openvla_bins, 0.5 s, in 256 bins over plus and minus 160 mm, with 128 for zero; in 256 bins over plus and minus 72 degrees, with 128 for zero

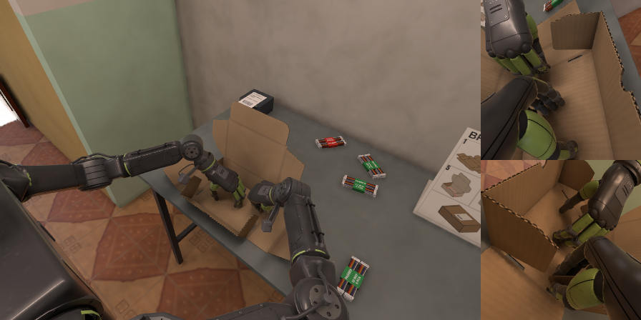R 71 156 887, 16 55 82, -81 -41 43, 0, tips 16 39 123, 20 53 125, 4 52 123, -13 48 121, -28 51 109. L -47 135 927, 1 71 70, -95 -22 24, 54, tips 14 -13 124, 21 -82 126, 5 -82 126, -13 -83 122, -28 -85 110. Base. Camera 759, 0 -72 -70

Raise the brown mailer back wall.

125 134 138 127 133 135 0 131 148 114 126 115 119 129 122 125 129 125 127 128 127 128 128 128 128 128 128 128 105 128 129 128 129 129 128 127 129 128 128 128 128 128 128 128 128 128 128
